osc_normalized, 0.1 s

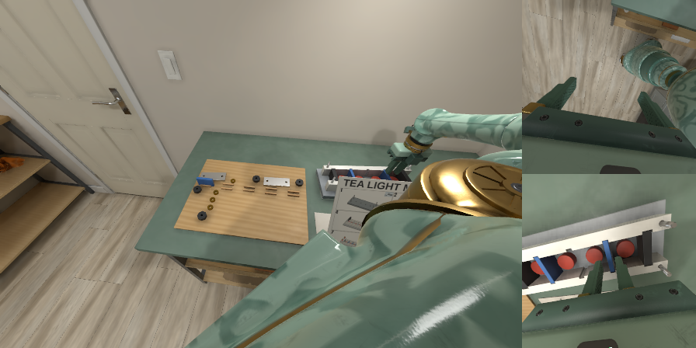R 154 -733 965, 1 0 -100, -63 -78 -1, 23. L 344 290 1197, 0 0 -100, -70 -72 0, 110. Base. Head -37 49. Camera 100 -47 1465, 53 -40 -75, -60 -80 0

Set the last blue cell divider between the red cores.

[0.000, 0.000, 0.000, 0.000, 0.000, 0.000, 0.58, 0.000, 0.000, 0.000, 0.000, 0.000, 0.000, -1.00, 0.000, 0.000, 0.000, 0.000, 0.000]
